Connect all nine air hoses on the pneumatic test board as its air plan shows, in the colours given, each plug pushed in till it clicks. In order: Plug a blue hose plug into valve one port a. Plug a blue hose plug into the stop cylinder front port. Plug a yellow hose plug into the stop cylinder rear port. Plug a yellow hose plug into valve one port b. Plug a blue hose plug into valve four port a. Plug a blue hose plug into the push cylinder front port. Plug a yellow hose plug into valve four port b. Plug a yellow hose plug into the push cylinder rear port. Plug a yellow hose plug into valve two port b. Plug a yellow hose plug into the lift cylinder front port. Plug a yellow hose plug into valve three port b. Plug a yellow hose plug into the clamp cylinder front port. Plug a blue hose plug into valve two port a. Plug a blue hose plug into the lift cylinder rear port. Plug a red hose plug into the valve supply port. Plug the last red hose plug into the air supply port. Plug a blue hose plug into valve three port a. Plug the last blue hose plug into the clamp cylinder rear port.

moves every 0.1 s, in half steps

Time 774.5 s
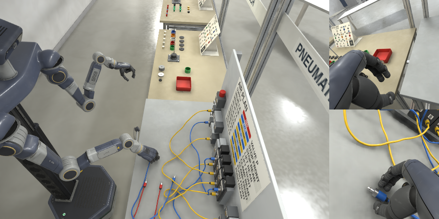C547 R489784409505599512599497484027t515525624i524568625m506568625r490540566l479539560e393737366 L450722522531594490420521444027t515474624i523432625m506432626r490459566l478461560e382741480

Rt500505499i500497499m500498499r500500499l500500499
Rt501509498i500495499m500496499r500500497l500500497
Rt501510498
Rt501510498i499495499m500495499r500500497
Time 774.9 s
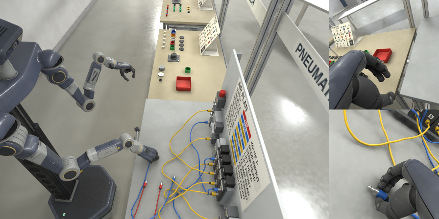C547 R489784409504599512599498484015t516534622i524564624m506564624r490540563l479539557e393737366 L450722522531594490420521444027t515474624i523432625m506432626r490459566l478461560e382741480

Rt499496502i500500501m500499501r500500502l500500502
Rt499492502i500503501m500498501
Rt499498501i500501501m500501501
Rt501513496i499494498m500495498r500501499l500500499
